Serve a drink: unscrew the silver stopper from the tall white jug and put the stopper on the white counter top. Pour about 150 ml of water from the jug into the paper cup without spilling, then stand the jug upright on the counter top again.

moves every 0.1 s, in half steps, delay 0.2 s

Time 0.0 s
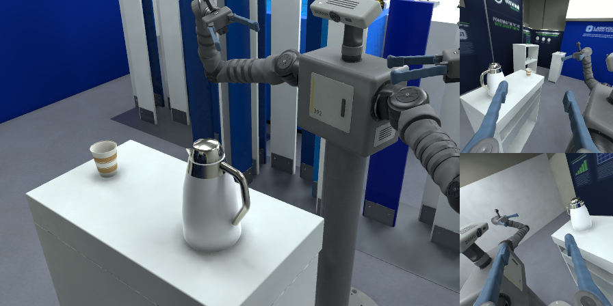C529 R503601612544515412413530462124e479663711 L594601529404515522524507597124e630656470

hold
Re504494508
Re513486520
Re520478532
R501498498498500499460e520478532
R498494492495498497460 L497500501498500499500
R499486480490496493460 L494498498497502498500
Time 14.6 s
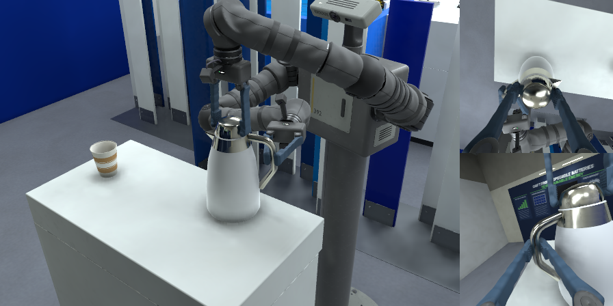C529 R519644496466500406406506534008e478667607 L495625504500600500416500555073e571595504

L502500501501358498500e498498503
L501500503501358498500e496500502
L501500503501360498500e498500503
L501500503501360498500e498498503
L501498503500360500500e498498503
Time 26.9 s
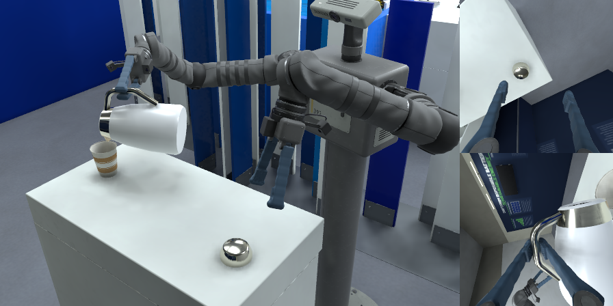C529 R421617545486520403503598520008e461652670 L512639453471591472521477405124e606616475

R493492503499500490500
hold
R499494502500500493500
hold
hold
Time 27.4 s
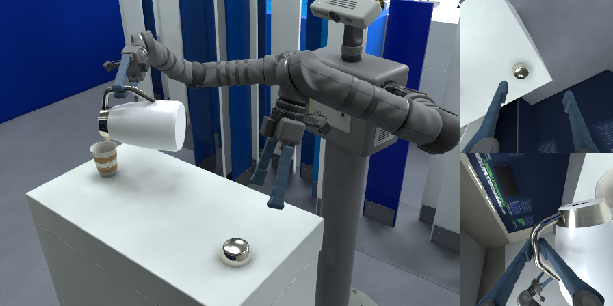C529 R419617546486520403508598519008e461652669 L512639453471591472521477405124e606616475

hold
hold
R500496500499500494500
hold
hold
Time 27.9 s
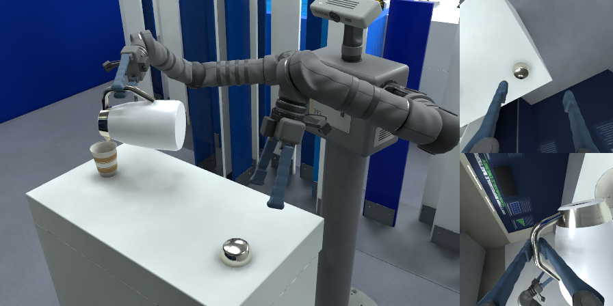C529 R419617546487521403508598520008e461652669 L512639453471591472521477405124e606616475

hold
hold
R502494501499500494500
hold
R499494502
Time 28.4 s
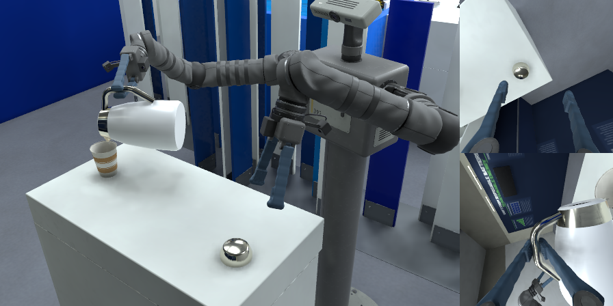C529 R419617546487520403508598519008e461652668 L512639453471591472521477405124e606616475

R499494502500500493500
hold
hold
R500496500
R500496500497500493500
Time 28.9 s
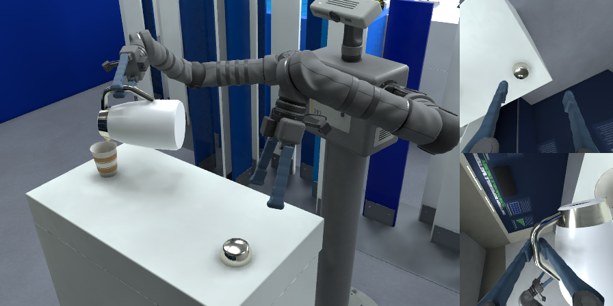C529 R418616546487521403509598520008e461651668 L512639453471591472521477405124e606616475

R499496502
hold
R499494502
hold
R499494502500500493500
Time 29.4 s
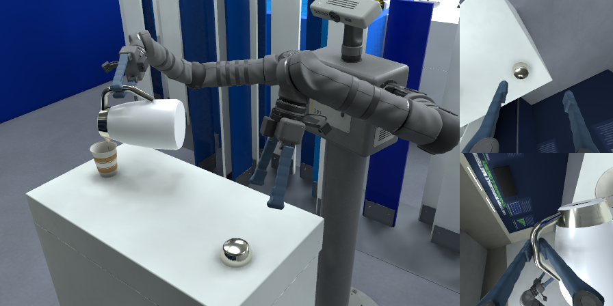C529 R418616546487520403510598519008e461652668 L512639453471591472521477405124e606616475

hold
hold
hold
hold
hold
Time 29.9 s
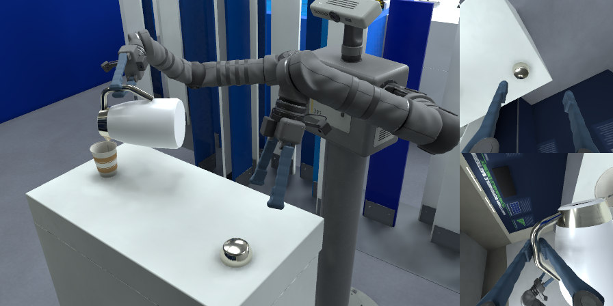C529 R418616546487520403511598519008e461651668 L512639453471591472521477405124e606616475

R499496502
R497494501500500493500
R497494501498500492500
R497492501
hold
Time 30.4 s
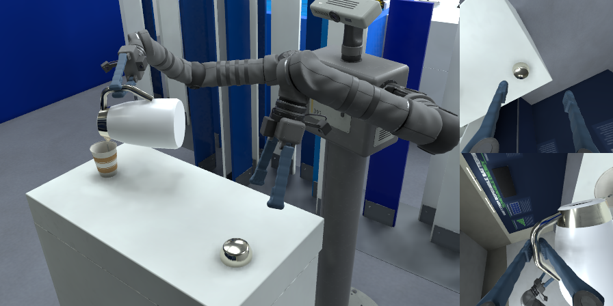C529 R418616546487521403511597519008e461651668 L512639453471591472521477405124e606616475

hold
R499496502500500493500
hold
hold
hold
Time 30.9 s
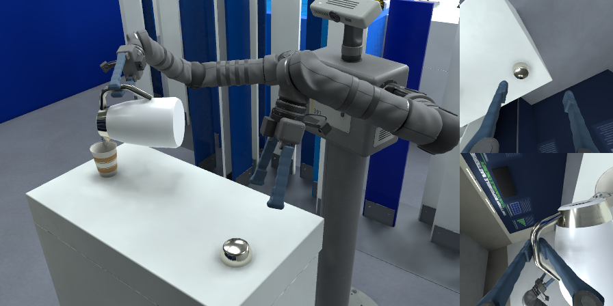C529 R417616546488520403513597519008e460651667 L512639453471591472521477405124e606616475

hold
R499494502
R499494502498500492500
hold
hold
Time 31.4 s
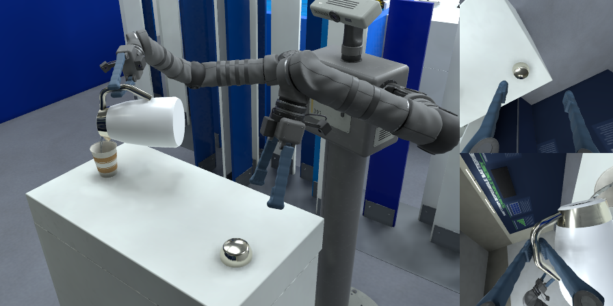C529 R417616546488521403513597519008e460651667 L512639453471591472521477405124e606616475

hold
R499496502
hold
R499494502
hold
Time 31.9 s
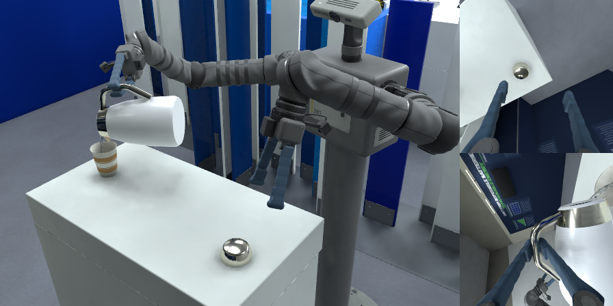C529 R417616546488520403515597518008e460651667 L512639453471591472521477405124e606616475

hold
hold
R499496502500500493500
hold
hold
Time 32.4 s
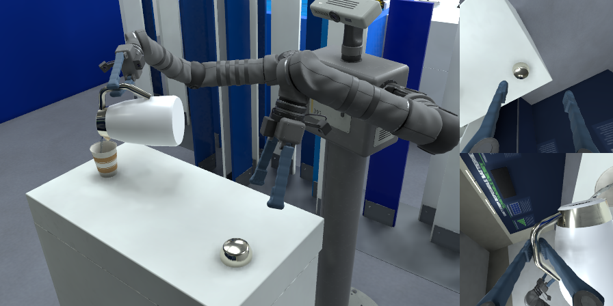C529 R416615546488520403515597518008e460651667 L512639453471591472521477405124e606616475

hold
hold
R502496501499500494500
hold
hold
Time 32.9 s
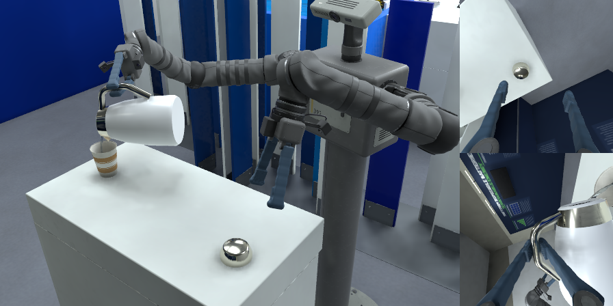C529 R416615546488521403516597519008e460650667 L512639453471591472521477405124e606616475

R499496502499500494500
hold
R497494501498500492500
R499494502
hold
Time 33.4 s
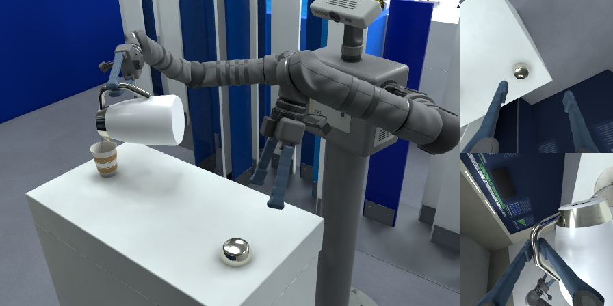C529 R416615546488520403516597518008e460651667 L512639453471591472521477405124e606616475

hold
hold
hold
hold
hold
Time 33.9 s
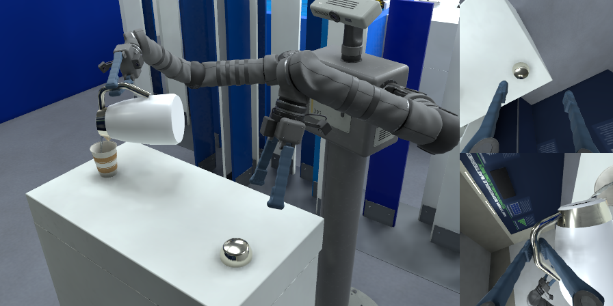C529 R416615546489520403517597518008e460650666 L512639453471591472521477405124e606616475

hold
hold
hold
R504498501501500498500
R510500499501500503500
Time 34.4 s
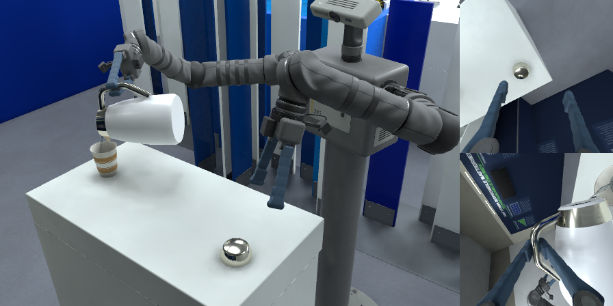C529 R416615546489520403517597518008e460650666 L512639453471591472521477405124e606616475

R518502498500500507500
R526504498501500513500
R530508498502500516500
R534510496504498519500
R535514497504498519500
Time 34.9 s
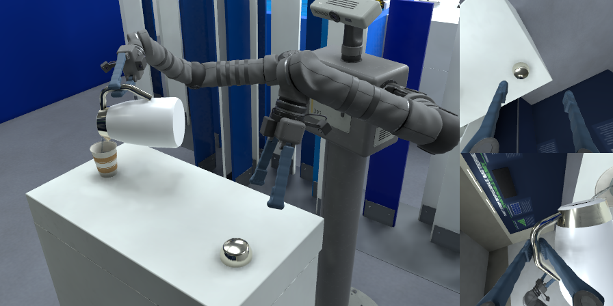C529 R418616546487520403512598518008e461652668 L512639453471591472521477405124e606616475

R535516497503498521500
R533516498504498519500
R530516498503498517500
R524512497504498512500
R518508498502498508500
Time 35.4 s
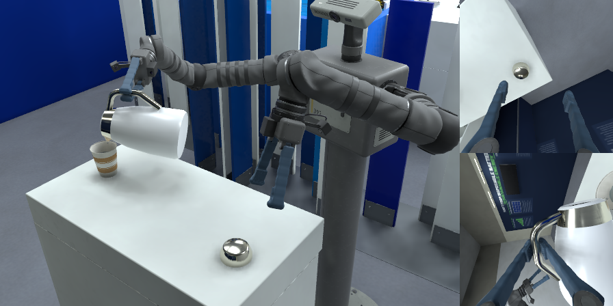C529 R424619545483519403494598520008e461654671 L512639453471591472521477405124e606616475

R512502500501498506500
R506500502
hold
hold
R500496500499502497500
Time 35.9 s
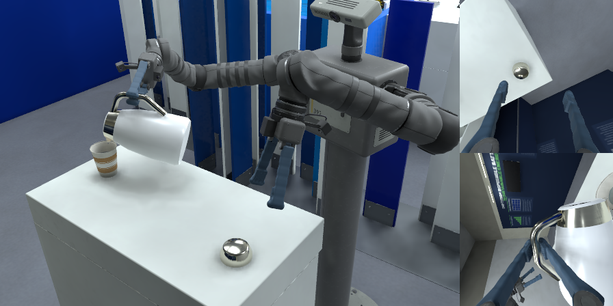C529 R428621544483520403486596522008e462656673 L512639453471591472521477405124e606616475

hold
hold
hold
hold
hold
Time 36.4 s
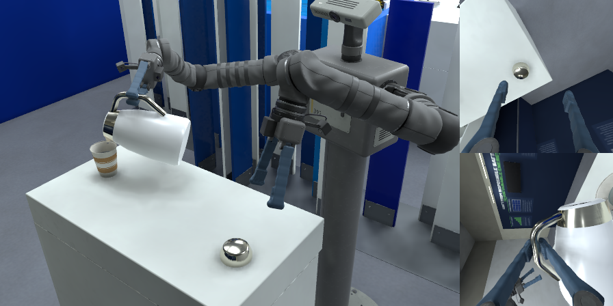C529 R428622544482519404485596522008e462656673 L512639453471591472521477405124e606616475

hold
hold
hold
hold
hold
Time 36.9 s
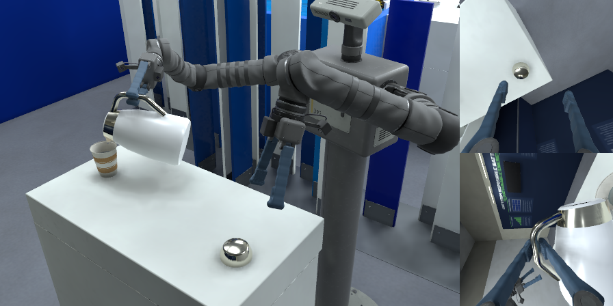C529 R428622544482520404486596522008e462656673 L512639453471591472521477405124e606616475

hold
hold
hold
hold
hold
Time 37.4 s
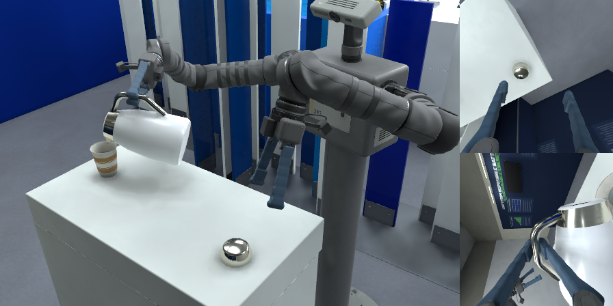C529 R428622544482520404486596522008e462656673 L512639453471591472521477405124e606616475

hold
hold
hold
hold
hold
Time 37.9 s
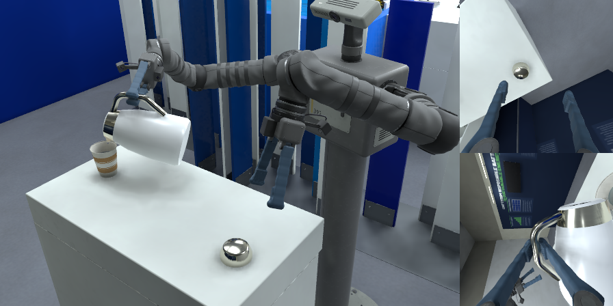C529 R428622544482520404486596522008e462656673 L512639453471591472521477405124e606616475

hold
R506498502501500503500
R514498500502500508500
R527500499502500518500
R538498496504500527500
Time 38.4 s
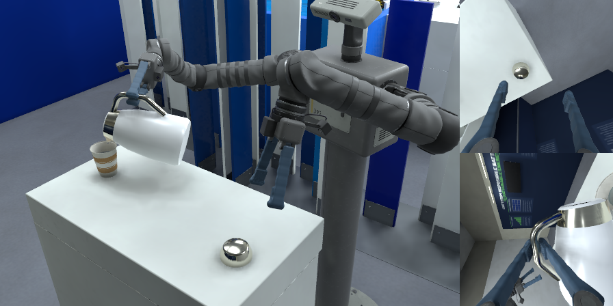C529 R428622544482520404485596522008e462656673 L512639453471591472521477405124e606616475

R549490494506498535500
R558482493505498539500
R565476485505498544500
R570480474506500545500
R579486456507500548500
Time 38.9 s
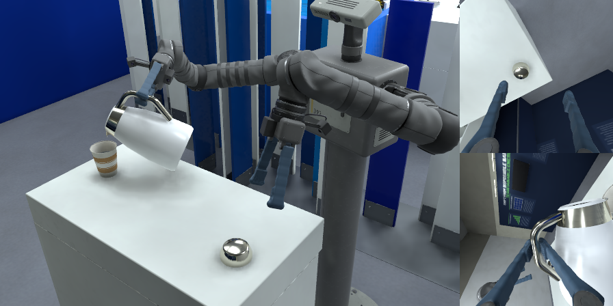C529 R435621544478518404465590525008e462656674 L512639453471591472521477405124e606616475

R587494440507502548500 L500500500
R592500429507502548500
R595504421505504547500
R596508420507504548500
R598512416507504548500
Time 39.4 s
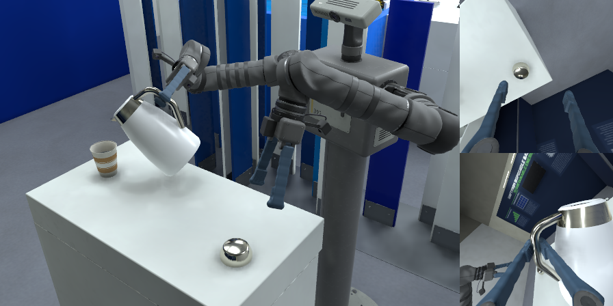C529 R451619534471514405437572530008e461656665 L512639453471591472521477405124e606616475

R596522417507504548500
R593534413509502549500
R589548412510504547500
R587558411511504548500e533536392
R584562412510504547500e538538396
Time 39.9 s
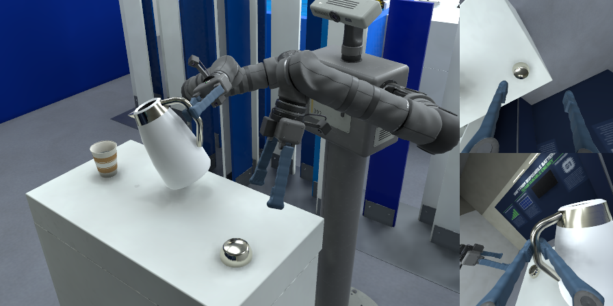C529 R471624517463508407418545536008e462659643 L512639453471591472521477405124e606616475

R580562419509502544500e540536407
R566556433508502539500e534526427
R549550451507502529500e527520448
R530542472506502520500e516514472
R516534487e509512489
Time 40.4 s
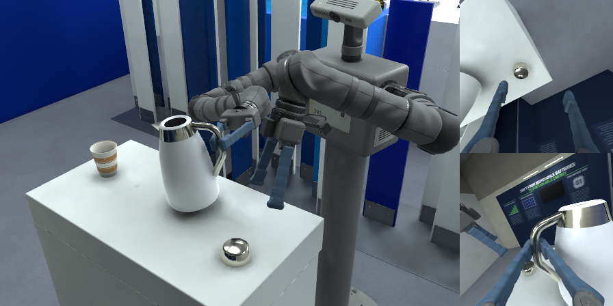C529 R487637500459501409410517540008e470667623 L512639453471591472521477405124e606616475

R507524497e503508499
R501518498e501504503
Re499502504
hold
hold
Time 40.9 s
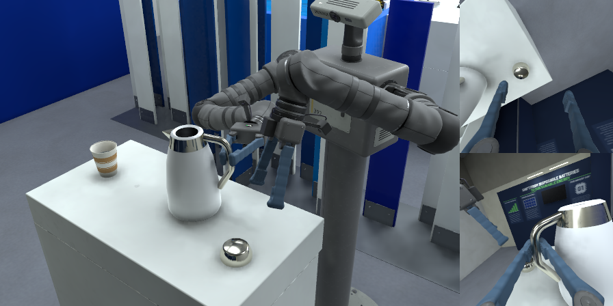C529 R491643496458499409409508542008e472670619 L512639453471591472521477405124e606616475

R500498500499498497500
hold
hold
hold
R500500500500500500533
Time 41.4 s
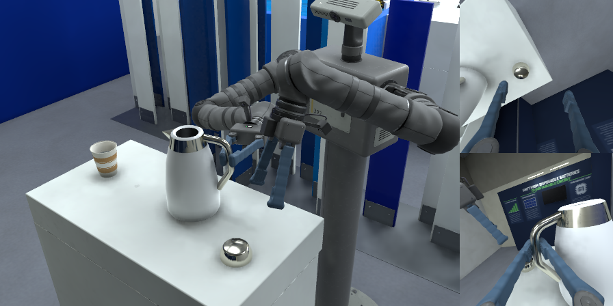C529 R491644496459499409409507541008e472670620 L512639453471591472521477405124e606616475

hold
hold
hold
hold
hold
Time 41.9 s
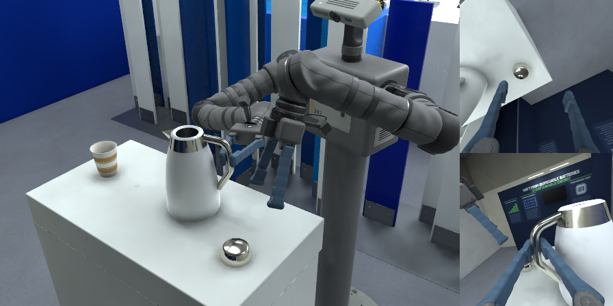C529 R491643496459499409409507541019e472670620 L512639453471591472521477405124e606616475

hold
hold
hold
R502504504
R503506509500502500500
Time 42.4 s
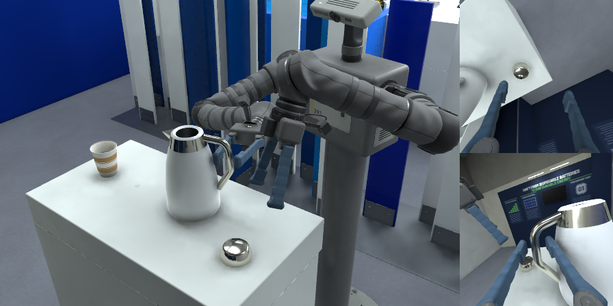C529 R491643496459499409409508541041e472670620 L512639453471591472521477405124e606616475

R509506523
R516504534
R524498551
R530494563500500500540
R539486576500500500540
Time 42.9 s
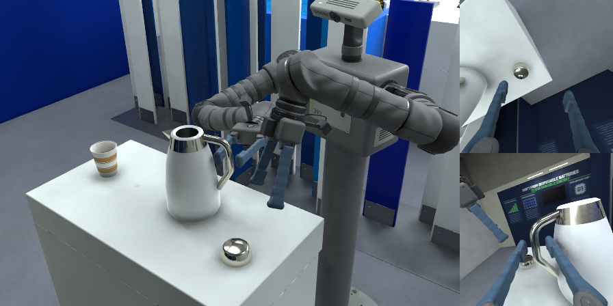C529 R493644499458499409410508542041e472671621 L512639453471591472521477405124e606616475

R546478583500500500540
R550470581500500500540
R550468574501500498540
R541472558500500500540
R531478540500502500540
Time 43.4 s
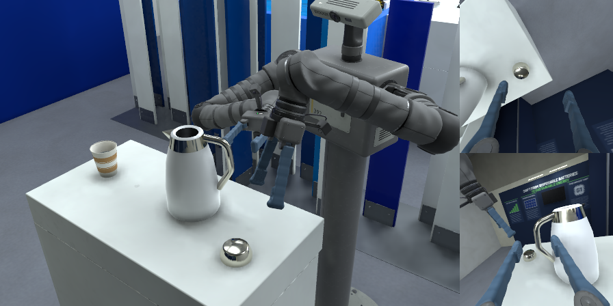C529 R501641514458499409409508541079e471674625 L512639453471591472521477405124e606616475

R519486522500502500540
R509492511500502500531
hold
hold
hold
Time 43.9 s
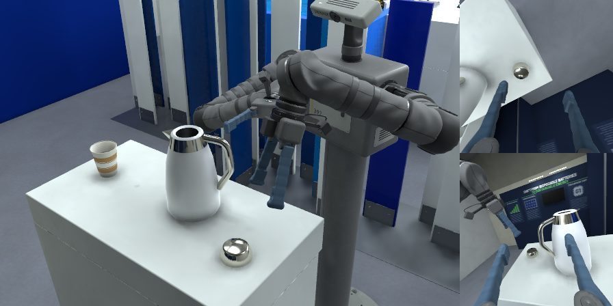C529 R507637522458499409410508542123e472675623 L512639453471591472521477405124e606616475

hold
hold
hold
hold
hold
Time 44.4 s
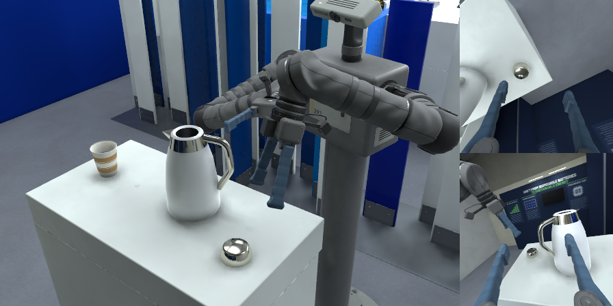C529 R507637522458499409410508542123e472675623 L512639453471591472521477405124e606616475

hold
hold
hold
hold
hold
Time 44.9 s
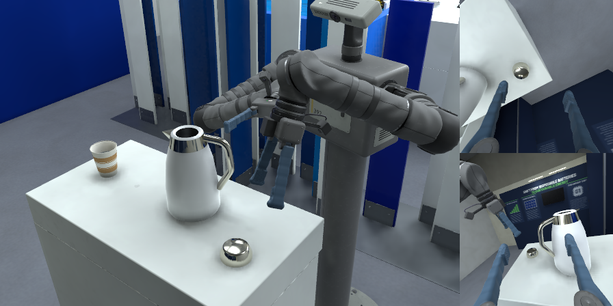C529 R507637522458499409410508542123e472676623 L512639453471591472521477405124e606616475

hold
hold
hold
hold
hold
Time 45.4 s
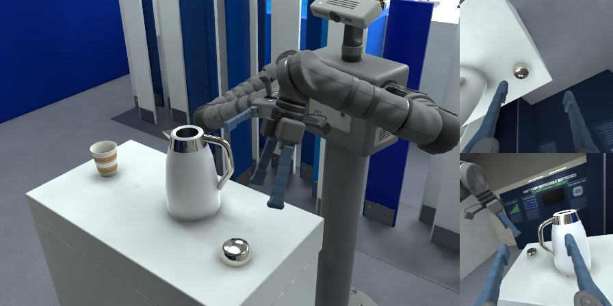C529 R507637522458499409410508542123e472675623 L512639453471591472521477405124e606616475

hold
hold
hold
hold
hold
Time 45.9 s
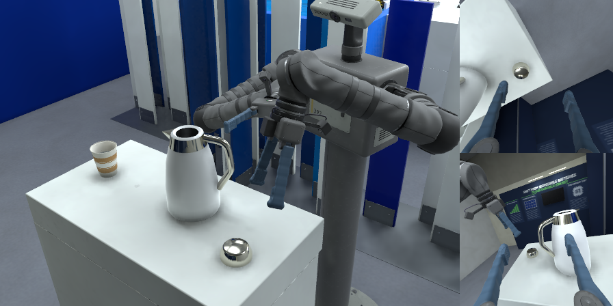C529 R507637522458499409410508542123e472675623 L512639453471591472521477405124e606616475

done
